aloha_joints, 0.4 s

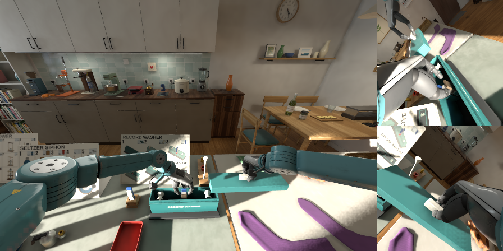R joints 94 60 -105 114 48 -58 69, 509 -273 225, 0 0 -100, 100 0 0, 11, tips 15 32 124, 21 58 125, 4 59 125. L joints 83 18 -104 70 117 -43 -54, 498 7 139, 0 0 -100, 0 100 0, 20, tips 15 -22 124, 16 -71 125, 6 -44 75. Torso joints 362. Base. Camera 141 -4 685, 87 -3 -48, -3 -100 0
[1.452, 0.310, -1.824, 1.217, 2.041, -0.742, -0.947, 0.21, 0.015, -0.022, 0.124, 0.016, -0.071, 0.125, 0.006, -0.044, 0.075, 1.638, 1.056, -1.827, 1.985, 0.834, -1.006, 1.199, 0.11, 0.015, 0.032, 0.124, 0.021, 0.058, 0.125, 0.004, 0.059, 0.125, 0.362, 0.000, 0.000, 0.000]

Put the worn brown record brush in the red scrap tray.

[1.402, 0.291, -1.814, 1.171, 2.030, -0.728, -0.983, 0.21, 0.015, -0.022, 0.124, 0.015, -0.071, 0.125, 0.006, -0.044, 0.075, 1.639, 1.056, -1.826, 1.986, 0.835, -1.007, 1.198, 0.00, 0.016, 0.047, 0.119, 0.020, 0.048, 0.121, 0.004, 0.054, 0.123, 0.362, 0.000, 0.000, 0.000]
